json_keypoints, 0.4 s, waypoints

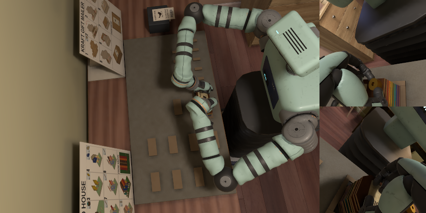R 363 -69 64, -2 1 -100, -99 17 2, 11, tips 13 23 88, 15 57 89, 5 36 61. L 346 25 71, 3 3 -100, 77 64 4, 9, tips 16 -24 91, 15 -53 92, 5 -38 53. Base. Camera 561 431 1248, 1 -36 -93, -99 11 -5
{"right": {"points": [364.9, -70.2, 184.2, 378.3, -72.1, 64.0, 347.8, -66.8, 64.5], "thumb": [13.4, 22.8, 88.3], "index": [14.6, 56.5, 89.4], "middle": [5.4, 36.3, 61.2]}, "left": {"points": [342.1, 21.3, 190.4, 357.0, 33.8, 71.1, 334.9, 15.5, 69.9], "thumb": [15.8, -24.1, 90.5], "index": [14.8, -53.1, 92.2], "middle": [5.2, -37.6, 52.7]}, "base": [0.0, 0.0, 0.000]}

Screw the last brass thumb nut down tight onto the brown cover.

{"right": {"points": [365.5, -70.3, 179.7, 380.6, -72.8, 59.5, 346.4, -66.8, 60.1], "thumb": [13.7, 19.9, 90.2], "index": [13.9, 58.5, 91.1], "middle": [5.4, 36.3, 61.4]}, "left": {"points": [346.1, 20.4, 189.9, 348.6, 42.1, 70.7, 344.6, 9.4, 69.2], "thumb": [15.8, -21.6, 90.6], "index": [14.6, -57.0, 92.0], "middle": [5.2, -37.6, 56.2]}, "base": [0.1, 0.1, 0.000]}
